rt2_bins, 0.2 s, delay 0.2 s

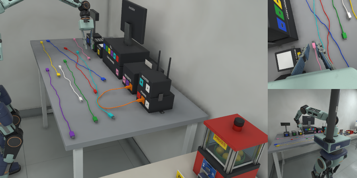R 643 120 943, 0 -44 -90, -100 0 0, 26. Base. Camera 154 -1612 1547, 40 79 -46, 91 -41 8

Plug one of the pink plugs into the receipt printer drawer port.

0 127 130 115 128 128 128 207 128 128 128
